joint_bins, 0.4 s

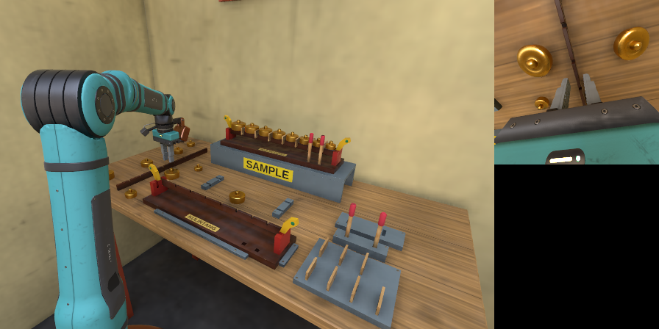R joints -60 8 98 0 74 35, 400 579 48, 0 0 -100, -41 91 0, 26. Base. Camera 147 -459 479, 48 78 -41, 85 -52 1

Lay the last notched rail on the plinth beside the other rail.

128 129 133 128 122 128 61 128 128 128
